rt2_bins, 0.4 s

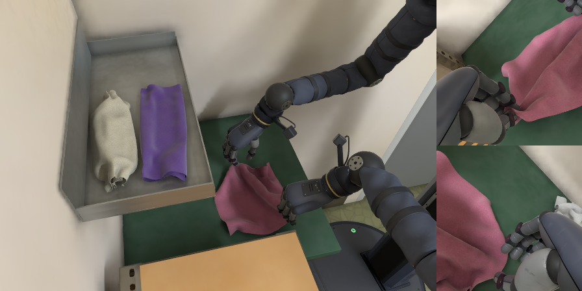R 480 -263 52, -3 0 -100, 100 7 -3, 25, tips 15 27 124, 21 67 126, 4 67 126, -13 67 122, -28 69 110. L 423 -52 85, 5 -1 -100, -96 28 -5, 0, tips 14 -49 120, 22 -58 126, 3 -52 124, -12 -50 122, -27 -52 109. Camera 713 286 818, -18 -62 -76, -96 28 -1

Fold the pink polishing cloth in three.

0 108 133 135 129 123 133 155 128 123 128 128 133 128 128 132 128 128 133 128 128 133 128 128 128 128 128 128 128 255 128 128 128 128 130 127 128 128 128 128 129 128 128 129 128
